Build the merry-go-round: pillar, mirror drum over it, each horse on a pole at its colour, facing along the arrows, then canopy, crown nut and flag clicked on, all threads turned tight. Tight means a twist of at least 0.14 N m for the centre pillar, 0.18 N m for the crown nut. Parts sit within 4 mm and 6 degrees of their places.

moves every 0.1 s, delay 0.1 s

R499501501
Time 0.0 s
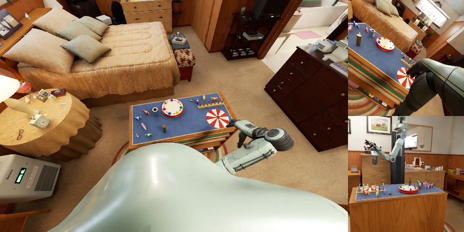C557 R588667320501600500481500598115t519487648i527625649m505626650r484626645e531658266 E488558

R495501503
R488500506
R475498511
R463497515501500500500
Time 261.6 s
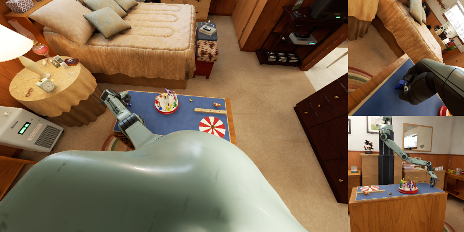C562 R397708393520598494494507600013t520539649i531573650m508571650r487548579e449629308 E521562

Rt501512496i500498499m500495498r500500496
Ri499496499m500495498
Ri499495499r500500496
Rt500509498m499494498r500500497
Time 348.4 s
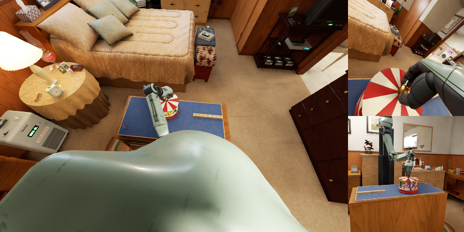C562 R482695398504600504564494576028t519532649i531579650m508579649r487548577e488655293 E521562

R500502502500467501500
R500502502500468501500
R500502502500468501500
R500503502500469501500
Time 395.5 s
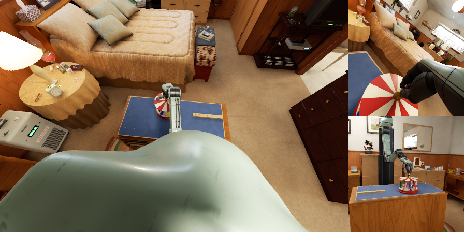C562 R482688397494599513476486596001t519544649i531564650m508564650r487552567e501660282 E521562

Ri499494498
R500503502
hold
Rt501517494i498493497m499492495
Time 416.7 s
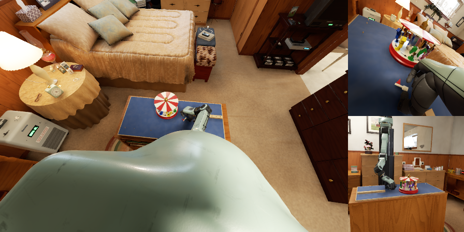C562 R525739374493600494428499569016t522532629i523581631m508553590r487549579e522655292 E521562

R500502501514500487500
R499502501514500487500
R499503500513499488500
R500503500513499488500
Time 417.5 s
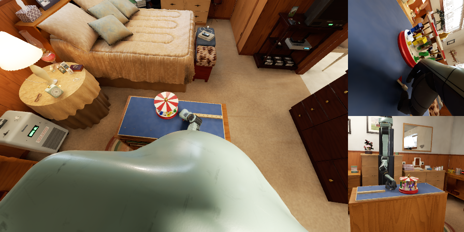C562 R526738374530589533426499568016t522532629i523581631m508553590r487549579e508665264 E521562

R499503500514499487500
R500503500512499488500
R500503500509500491500
R500503500506500494500
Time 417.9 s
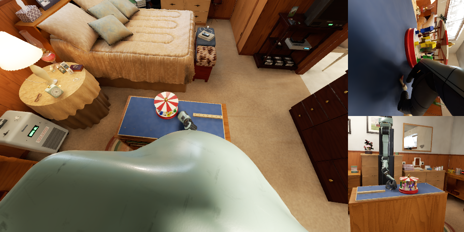C562 R526737375544575549425500567016t522532629i523581631m508553590r487549579e504666255 E521562

hold
R500503501501500500500
hold
hold
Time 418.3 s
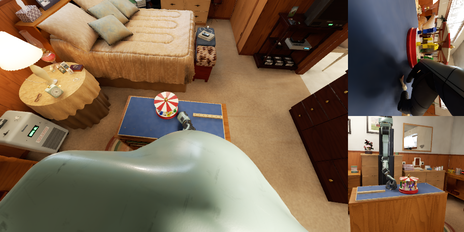C562 R526737375547571553426500567016t522532629i523581631m508553590r487549579e503666252 E521562

hold
R501504501
R501506501
R500507501
R500507501500499500500
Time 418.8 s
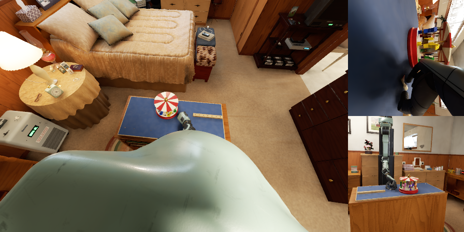C562 R526738375547571552426500567016t522532629i523581631m508553590r487549579e503666252 E521562

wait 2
Rt501500500
Rt500502500i500498500
Rt501505500i501495500
hold
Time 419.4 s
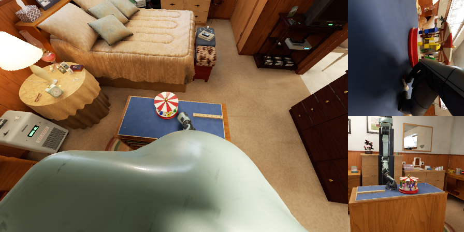C562 R526739375547571553425499566015t522532629i523581630m508553590r487549579e503666253 E521562

Rt500503500
Ri501495500
Rt500501500i501495500
Rt500502500i501495500
Rt500502500i500494500
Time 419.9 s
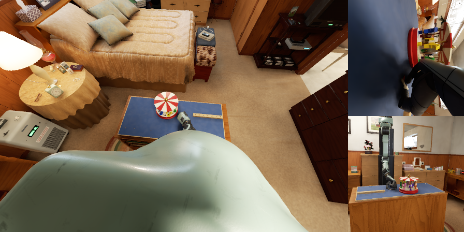C562 R526739375546571553425499566009t522537629i523577631m508553590r487549579e503666253 E521562

Rt500502500i501494499
Rt500502500i501494499
Rt500502500i501494499
Rt500502500
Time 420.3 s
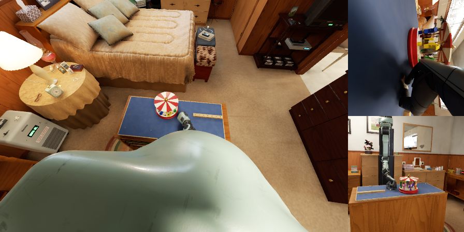C562 R526738375546571553425499566005t522539629i524574631m508553590r487549579e503666253 E521562

Rt500503500i501494500
Rt500503500
Rt500504500i501494500
Rt500504500i501496499
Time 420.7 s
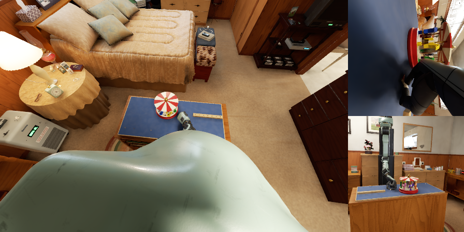C562 R526738375546571553425499566001t522542629i524571632m508553590r487549579e503666253 E521562

Rt500500499i500496498m500500499
Rt500501498i501495497m500499496r500500497
hold
Rt501503499i501494498m500500496r500500496
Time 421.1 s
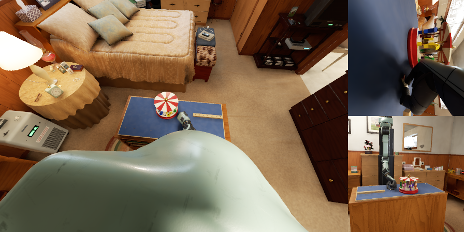C562 R526738375546571553425499566000t522543629i524570631m508552588r487549579e503666253 E521562

Rm500500496r500500497
Rm500500496r500500497
Rm500500496r500500497
Rm500500496r500501497
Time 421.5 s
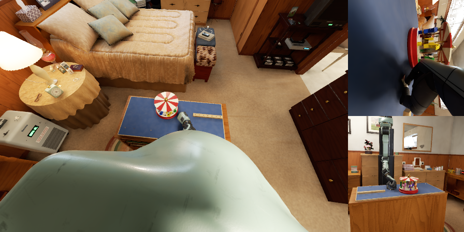C562 R526738375546571553425499566000t522543628i524570631m508552583r487549574e503666253 E521562

R501503499r500501497
R501499499m500501498
R501496500r500501498
R501493502t500502499i501497498r500501499
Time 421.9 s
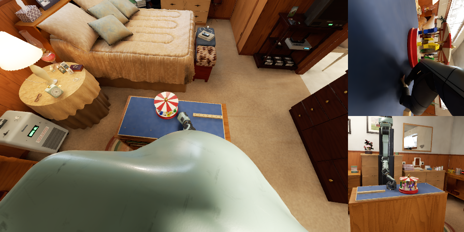C562 R526738374546571553425500566000t523543629i524569631m508552579r487550570e503666252 E521562

R500489501m500500502r500500501
R500482501r500499502
R499471503499500500500m500500503r500499503
R497461504497501502500
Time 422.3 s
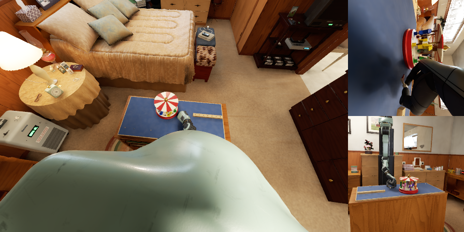C562 R526732374546571553425500566000t523543629i525569631m508553580r487550571e503666250 E521562

R493455506493502506500
R489453509490502510500
R485457513486503513500
R482462515483504515500t500503498m500500499r500500499
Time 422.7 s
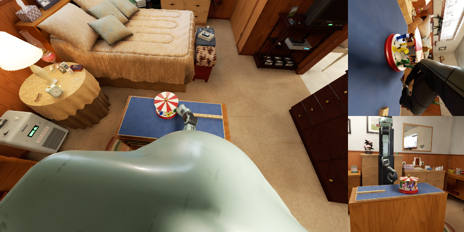C562 R522712376541579545426499568000t523543629i525569631m508553582r487549573e503666253 E521562

R480468516482504517500t500504498i500496498r500501498
R480474516482503518500m500500498
R479479516481503519500m500500498r500501498
R479482516481504520500m500500498
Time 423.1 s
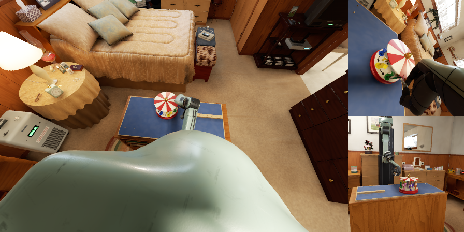C562 R513698381522595522430500572000t522543628i524569631m508553580r487550571e508663272 E521562

R479485516482504520500
R480489516483504519500
R480491516483504520500
R480493516484504520500
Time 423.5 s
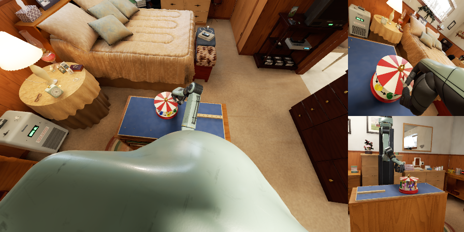C562 R503690386494600494435500576000t522543628i524569631m508553579r487551570e512656291 E521562

R481495515485504520500
R481498515485504520500
R481500515485504521500
R481502515485504521500
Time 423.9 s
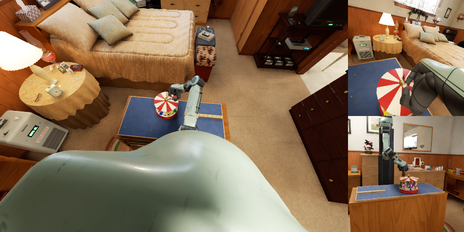C562 R492687391464589472440500580000t522543628i524569631m508553579r487551570e516648305 E521562

R483506515487504518500
R485508514490504516500
R489510511493503512500
R495511508496502507500
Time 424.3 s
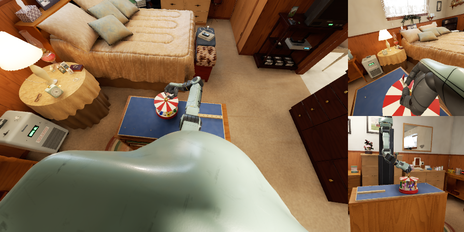C562 R483687395439568459444500583000t522543628i524569631m508553579r487551570e519639316 E521562

R498509506498501503500
hold
Rt501502499i501497499
Rm500500501r500499501
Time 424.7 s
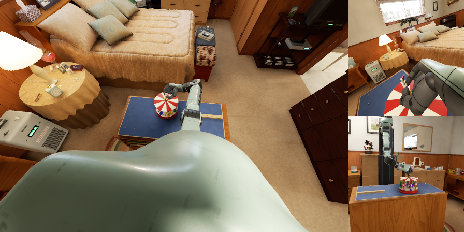C562 R481688396434562457445500584000t522543628i524569631m508553579r487551570e520635320 E521562

Ri500498499m500500502r500499502
Rm500500503
Rr500500502
hold
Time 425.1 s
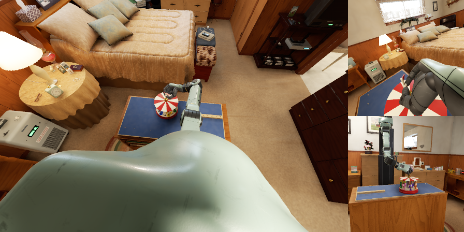C562 R481688396434562457445500584000t523543628i524569631m508553580r487550571e520636320 E521562

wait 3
R501504505
hold
R501504505
hold
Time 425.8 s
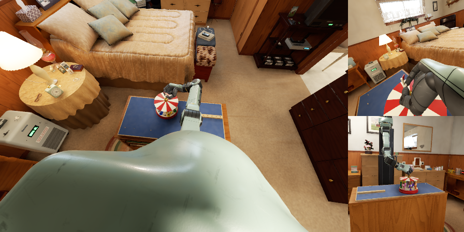C562 R481688396434562457445500584000t523543628i524569631m508553582r487550573e520635320 E521562

hold
R503507506499500500500
R503511506498500500500
R503512506
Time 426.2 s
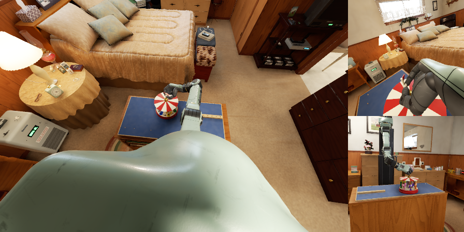C562 R481690397434562456445501584000t523543628i524569631m508553582r487550573e520635321 E521562

R502512506
R502510507
R501508507
R501508507
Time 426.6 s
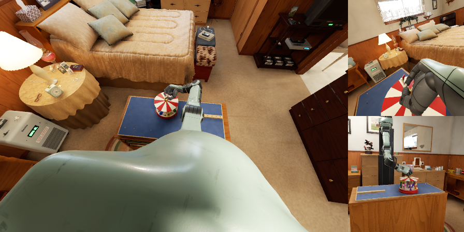C562 R481692397434561456445501584000t523543628i524569631m508553582r487550573e521631324 E521562

R500507508
R499505507
R498505506
R500505504
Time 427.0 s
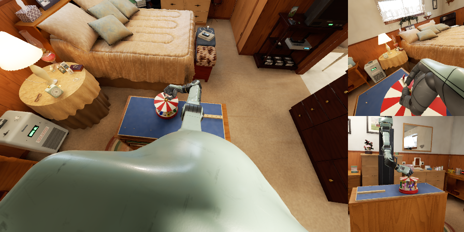C562 R481693397434561456445501584000t523543628i524569631m508553582r487550573e521630325 E521562

R502505503
R503508504
R503510507
hold
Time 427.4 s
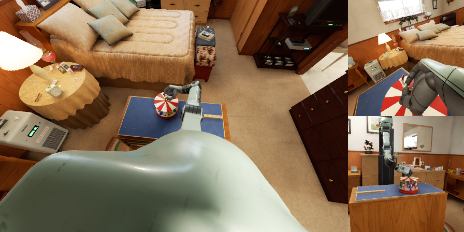C562 R481694397435562456445501584000t523543628i524569631m508553582r487550573e520631324 E521562

hold
hold
hold
hold
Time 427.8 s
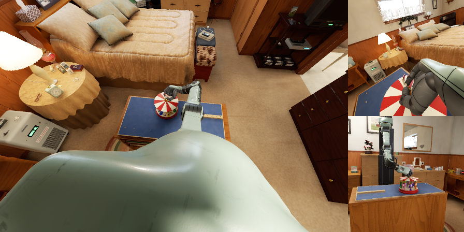C562 R481694397435561456445501584000t523543628i524569631m508553582r487550573e521630325 E521562

R501505508
R500505509
hold
hold
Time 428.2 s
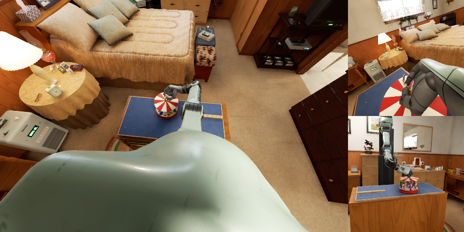C562 R481694397435562456445501584000t523542628i524569631m508553582r487550573e521629326 E521562

R503506505
R504506502
hold
R503505504t499501500
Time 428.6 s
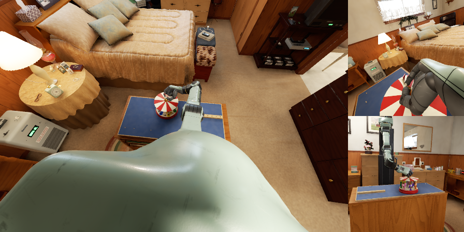C562 R481695396435562456445501584000t523543628i524570631m508553582r487550573e521630325 E521562

Ri501496498
hold
R502505505t500502499i501495497r500500499
R501505506m500500498
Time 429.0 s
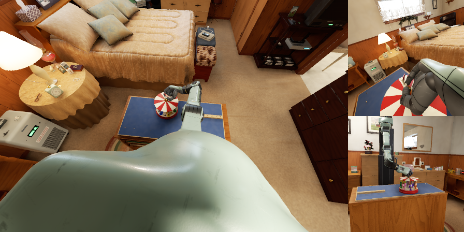C562 R481694396435562456445501584000t522544628i524570632m508553582r487550573e521631324 E521562

R501505507i501494498r500501498
Ri501495498m500500497r500501498
R502505507
Ri501496498m499500500
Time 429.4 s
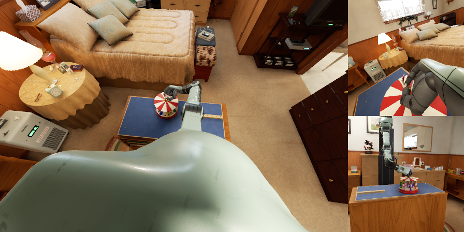C562 R481694397435561456445502584000t522543628i524569631m508553579r487551570e521630325 E521562

Rm500500501r500499501
Ri500497499m500500502
R502507507t501501500m500500502r500499502
R502508507i500498499
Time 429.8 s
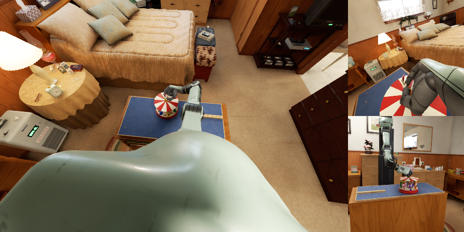C562 R481695397435562456445501584000t522543628i524569631m508553580r487550571e521630325 E521562

Rt500501500i501499500m500500499r500501500
Rt499500500i501500500r500501499
Rt499499500i500501500r500500499
R501506506
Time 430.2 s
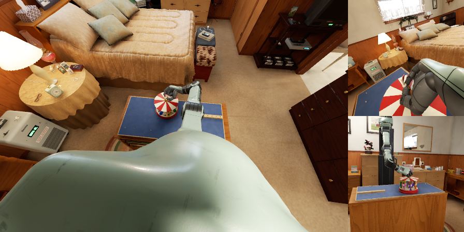C562 R481695397435562456445501584000t522543628i525570632m508553580r487551571e521629326 E521562

Rt500498499i500501499
Rt500496500i500504500
Rt500493500i499509499m500500503r500499502
Rm500499506r500499505
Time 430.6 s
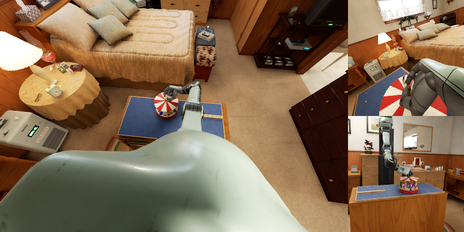C562 R481695397435562456445501584004t522540628i525573631m508553580r487550571e521629326 E521562

Ri499504499m500500507r500499506
Ri499500500m500500506r500499505
Ri500499500r500500504
Rm500500502
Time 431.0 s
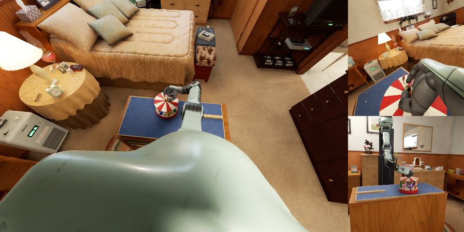C562 R481695397435562456445501584011t522535628i523578630m508552588r487548578e521629326 E521562

hold
Rm500500501
R503505508
R506504510500501500500
R509503512
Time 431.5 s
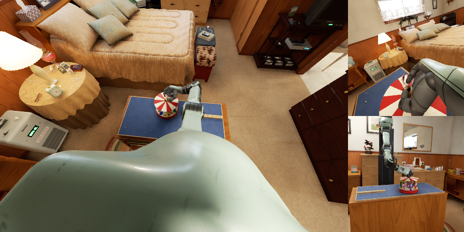C562 R481695397434562456445501584011t522535628i524578630m508552589r487549579e521628326 E521562

R507504511
hold
R502506508
hold
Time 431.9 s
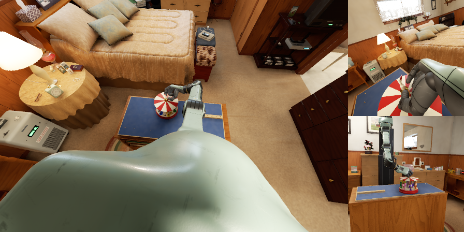C562 R483694398434562457446501584011t522535628i524578630m508552589r487549579e522626328 E521562

R502505507
R502499507
R502491507500499501500
R501482506
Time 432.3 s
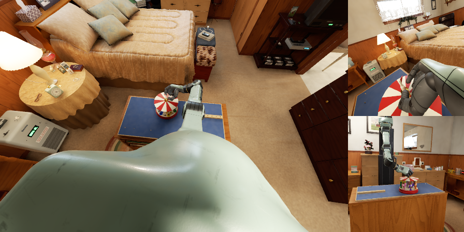C562 R483692398434562457446501584011t522535628i524578630m508552589r487549579e522628327 E521562

R501477505t500498500i499502500
R500478502500502499500t500494501i499505500
R500483501501506497500t501491502i499508500
R500488500503508495500t500490501i499510500
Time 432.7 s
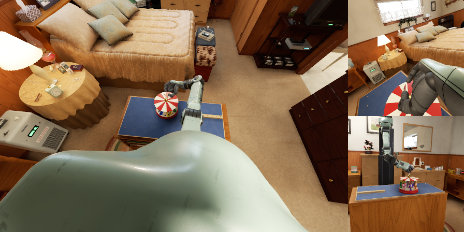C562 R483682398434563459448502585017t522531629i523582630m508552589r487549579e520635321 E521562

R500490500504510494500t498490505i498510505
R500492499504511494500t498494504
R499493499504512492500i499503503
R499493500504515490500t499499501
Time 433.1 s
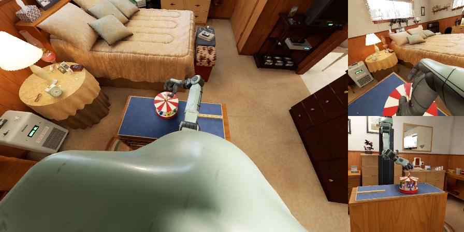C562 R483677398436572473462501593033t520520633i521593635m508552589r487549579e517646308 E521562

R498493500504517489500
R497494499504518487500t501500500
R497495499503520485500
R497496499502521484500
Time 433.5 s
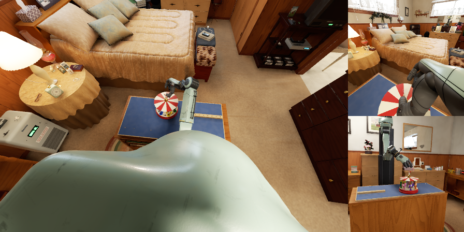C562 R482674398446584494489500599033t520520634i521593635m508552589r487549579e510655295 E521562

R497496500501520484500
R497498501499520484500
R496499501498520484500
R496500501496520484500
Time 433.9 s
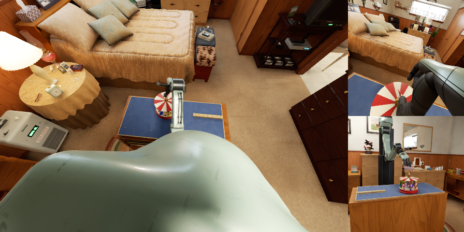C562 R482672397468595508520499598033t521520634i521593635m508552589r487549579e503658288 E521562

R496501502495520484500
R496503503494520485500
R496505503494518486500
R497505503495514489500
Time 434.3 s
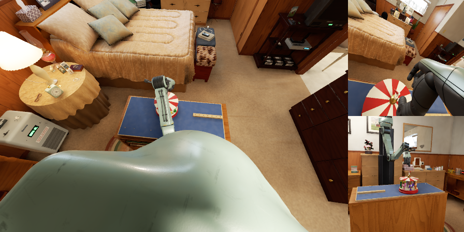C562 R482672397492599507549498587033t521520634i521593635m508552589r487549579e494656291 E521562

R498506502496509493500
R499505502497505497500
hold
hold
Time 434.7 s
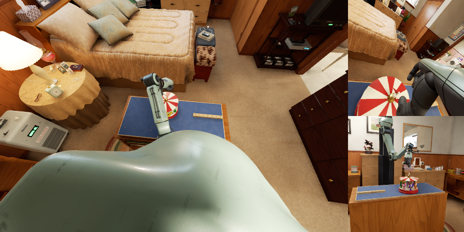C562 R482674397501600503560497580033t521520634i521593635m508552589r487549579e489654296 E521562

Ri500500501
Rt500496504i499505506
Rt503485512i498516513
Rt500476514i499522513
Rt496476509i500523506
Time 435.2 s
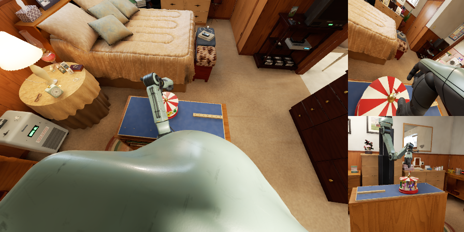C562 R481674397501600503559497580043t522514640i519601643m508552589r487549579e489654296 E521562

Rt500483502i501511501
Rt499493499i501507498
Rt500496499
Ri500502499
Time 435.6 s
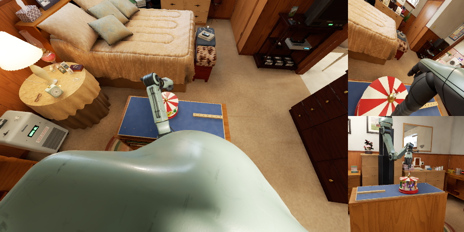C562 R481674397501600502559497581079t521489648i520623649m508552589r487549579e489654296 E521562

hold
R500504502
R500508501
R500510501
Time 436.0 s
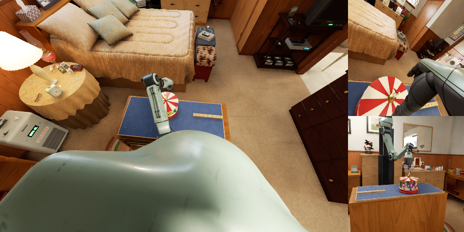C562 R481674397501600503559497581080t520487647i520620650m508552589r487549579e489654296 E521562

R500510501
R500508502
hold
hold
